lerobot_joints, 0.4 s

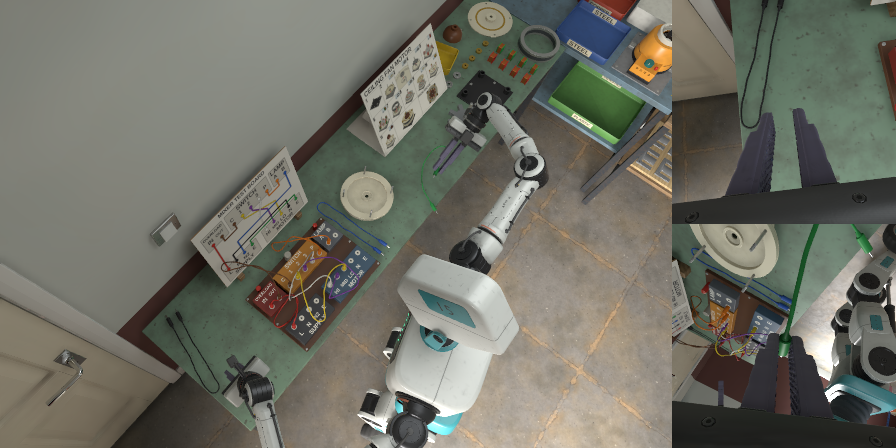R joints 49 110 -77 63 155 -99 33, 224 -591 235, 25 70 -68, -95 5 -30, 11. L joints 89 64 -91 113 71 -63 38, 541 268 189, 48 -13 -87, -26 -97 1, 20. Torso joints 382. Base. Camera 245 379 1825, 12 -37 -92, -91 -41 5
{"right_j1.pos": 48.6, "right_j2.pos": 110.4, "right_j3.pos": -77.5, "right_j4.pos": 63.3, "right_j5.pos": 155.3, "right_j6.pos": -98.9, "right_j7.pos": 33.1, "right_grip.pos": 9, "left_j1.pos": 89.0, "left_j2.pos": 64.5, "left_j3.pos": -91.4, "left_j4.pos": 112.5, "left_j5.pos": 71.3, "left_j6.pos": -63.3, "left_j7.pos": 37.6, "left_grip.pos": 16, "t1.pos": 382.5, "forward.pos": 0.0, "left.pos": 0.0, "turn_left.pos": 0.0}

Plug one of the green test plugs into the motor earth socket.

{"right_j1.pos": 80.3, "right_j2.pos": 127.3, "right_j3.pos": -85.7, "right_j4.pos": 74.0, "right_j5.pos": 164.1, "right_j6.pos": -94.8, "right_j7.pos": 59.3, "right_grip.pos": 0, "left_j1.pos": 89.2, "left_j2.pos": 64.5, "left_j3.pos": -91.3, "left_j4.pos": 112.5, "left_j5.pos": 71.5, "left_j6.pos": -63.5, "left_j7.pos": 37.5, "left_grip.pos": 15, "t1.pos": 381.2, "forward.pos": 0.0, "left.pos": 0.0, "turn_left.pos": 0.0}
